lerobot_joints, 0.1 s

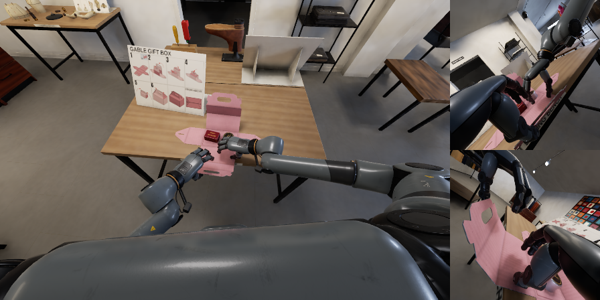R joints 29 60 -71 115 39 -7 10, 471 -38 30, 19 37 -91, 40 82 41, 47, tips 17 17 123, 27 80 125, 6 80 125, -16 80 121. L joints -22 42 -42 133 -15 -23 31, 388 57 83, 40 -30 -86, -69 52 -50, 61, tips 17 -8 124, 27 -85 125, 6 -85 125, -16 -85 121. Torso joints 647. Base. Head -4 58. Camera 117 -5 628, 53 -4 -85, -7 -100 0
{"right_j1.pos": 29.0, "right_j2.pos": 60.4, "right_j3.pos": -70.9, "right_j4.pos": 114.8, "right_j5.pos": 38.9, "right_j6.pos": -7.1, "right_j7.pos": 9.7, "right_grip.pos": 49, "right_thumb_x.pos": 16.6, "right_thumb_y.pos": 16.7, "right_thumb_z.pos": 123.3, "right_index_x.pos": 26.6, "right_index_y.pos": 79.9, "right_index_z.pos": 124.5, "right_middle_x.pos": 5.6, "right_middle_y.pos": 80.0, "right_middle_z.pos": 124.5, "right_ring_x.pos": -15.6, "right_ring_y.pos": 80.4, "right_ring_z.pos": 121.4, "left_j1.pos": -22.4, "left_j2.pos": 42.2, "left_j3.pos": -42.0, "left_j4.pos": 133.0, "left_j5.pos": -14.6, "left_j6.pos": -22.8, "left_j7.pos": 30.8, "left_grip.pos": 63, "left_thumb_x.pos": 17.3, "left_thumb_y.pos": -7.7, "left_thumb_z.pos": 123.6, "left_index_x.pos": 27.0, "left_index_y.pos": -85.1, "left_index_z.pos": 124.8, "left_middle_x.pos": 5.6, "left_middle_y.pos": -85.2, "left_middle_z.pos": 124.5, "left_ring_x.pos": -16.0, "left_ring_y.pos": -85.2, "left_ring_z.pos": 121.2, "t1.pos": 647.5, "forward.pos": 0.0, "left.pos": 0.0, "turn_left.pos": 0.0, "pan.pos": -4.0, "tilt.pos": 57.9}

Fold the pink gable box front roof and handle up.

{"right_j1.pos": 28.7, "right_j2.pos": 59.8, "right_j3.pos": -71.1, "right_j4.pos": 113.9, "right_j5.pos": 38.9, "right_j6.pos": -6.8, "right_j7.pos": 9.5, "right_grip.pos": 55, "right_thumb_x.pos": 17.5, "right_thumb_y.pos": 9.3, "right_thumb_z.pos": 123.7, "right_index_x.pos": 26.6, "right_index_y.pos": 79.8, "right_index_z.pos": 124.5, "right_middle_x.pos": 5.6, "right_middle_y.pos": 80.5, "right_middle_z.pos": 124.5, "right_ring_x.pos": -16.0, "right_ring_y.pos": 80.6, "right_ring_z.pos": 121.4, "left_j1.pos": -16.1, "left_j2.pos": 42.3, "left_j3.pos": -42.0, "left_j4.pos": 133.8, "left_j5.pos": -11.0, "left_j6.pos": -28.3, "left_j7.pos": 31.9, "left_grip.pos": 62, "left_thumb_x.pos": 16.9, "left_thumb_y.pos": -8.0, "left_thumb_z.pos": 123.6, "left_index_x.pos": 27.0, "left_index_y.pos": -85.5, "left_index_z.pos": 124.7, "left_middle_x.pos": 5.6, "left_middle_y.pos": -84.7, "left_middle_z.pos": 124.3, "left_ring_x.pos": -16.5, "left_ring_y.pos": -85.0, "left_ring_z.pos": 121.2, "t1.pos": 647.0, "forward.pos": -0.1, "left.pos": 0.0, "turn_left.pos": 0.0, "pan.pos": -4.1, "tilt.pos": 57.8}
